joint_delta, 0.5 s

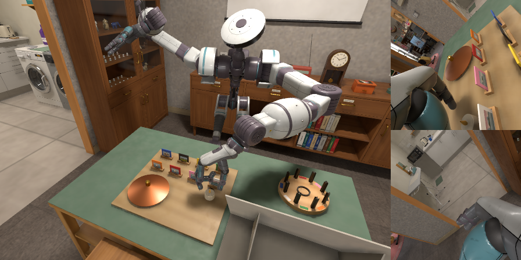R joints 79 119 -10 132 -108 98 0, 490 -608 462, 86 -35 -37, -49 -78 -40, 119, tips 21 -14 152, 30 130 154, 6 130 155. L joints 127 25 -92 76 95 -44 -34, 933 -59 69, 34 1 -94, -21 98 -6, 32, tips 22 -22 154, 22 -94 155, 8 -55 93. Torso joints 276. Base. Camera 1464 -16 648, -83 -16 -53, -19 98 0

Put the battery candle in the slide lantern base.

R500500501500500500500500 L484500486500491524499489t499492499i500507500m500500500 B500500500
